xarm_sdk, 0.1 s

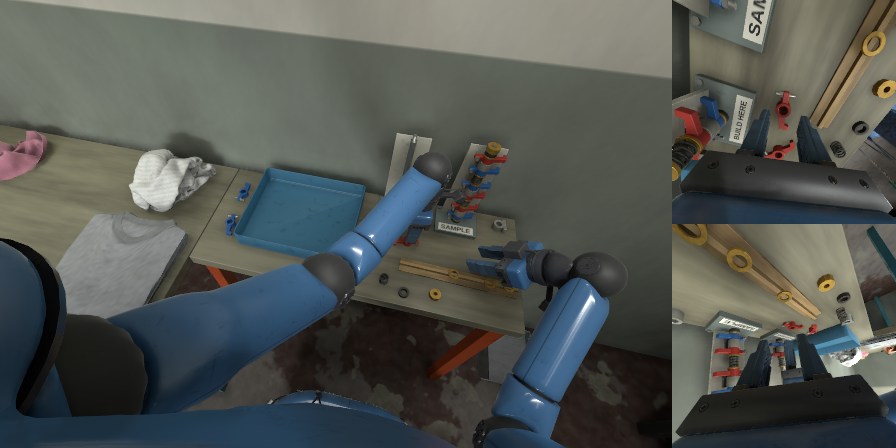R 516 -218 118, 39 59 -71, -84 55 0, 39. L 596 -66 61, -1 0 -100, -99 -15 0, 39. Base. Camera 100 17 756, 56 13 -82, 23 -97 0
right.set_servo_cartesian([515.6, -217.8, 118.1, -179.8, 45.1, -123.1])
right.set_gripper_position(355)
left.set_servo_cartesian([595.6, -65.9, 61.1, 179.7, 0.3, -81.6])
left.set_gripper_position(356)
base.move(0.0, 0.0, 0.0)

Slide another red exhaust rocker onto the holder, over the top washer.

right.set_servo_cartesian([515.9, -218.1, 118.0, -179.9, 45.1, -123.2])
left.set_servo_cartesian([596.3, -66.3, 60.1, 180.1, -0.1, -81.5])
base.move(0.1, 0.0, 0.0)
